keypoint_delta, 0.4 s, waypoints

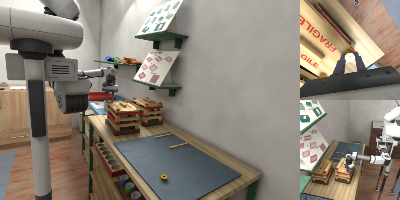R -276 304 1229, 0 100 0, -100 0 1, 28. Base. Camera 490, 2 21 98, 100 -9 0

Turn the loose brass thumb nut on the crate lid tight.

R500501500513499495488499505 B499500500
